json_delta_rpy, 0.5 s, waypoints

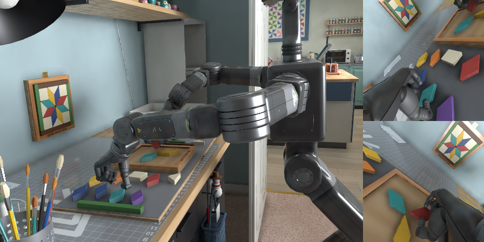R 513 35 932, 0 4 -100, 100 0 0, 18, tips 16 24 107, 17 69 108, 6 45 63, -10 43 56, -22 42 51. L 496 398 915, 0 0 -100, -90 43 0, 24, tips 16 -19 107, 17 -74 108, 6 -43 74, -10 -40 66, -21 -39 60. Base. Camera 56 1191 1302, 28 -93 -22, -96 -28 -4

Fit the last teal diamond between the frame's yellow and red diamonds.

{"right": {"position": {"x": 0.2, "y": 0.4, "z": -16.6}, "rotation": {"roll": -1.2, "pitch": -0.1, "yaw": 0.0}, "grip": 0.03, "thumb": {"thumb_x": 0.1, "thumb_y": 9.9, "thumb_z": -4.0}, "index": {"index_x": 2.1, "index_y": -11.5, "index_z": -4.7}, "middle": {"middle_x": 0.0, "middle_y": 0.0, "middle_z": -0.1}, "ring": {"ring_x": -0.1, "ring_y": 0.2, "ring_z": -0.4}, "little": {"little_x": 0.5, "little_y": -0.4, "little_z": 0.4}}, "left": {"position": {"x": -0.2, "y": 0.2, "z": -23.0}, "rotation": {"roll": -0.1, "pitch": 0.0, "yaw": -0.5}, "grip": 0.26, "thumb": {"thumb_x": -0.2, "thumb_y": 0.1, "thumb_z": -0.8}, "middle": {"middle_x": 0.0, "middle_y": 0.0, "middle_z": 0.1}, "ring": {"ring_x": 0.0, "ring_y": 0.0, "ring_z": -0.9}, "little": {"little_x": 0.2, "little_y": 0.0, "little_z": -0.2}}, "base": {"forward": 0.1, "left": 0.0, "turn_left": 0.0}}
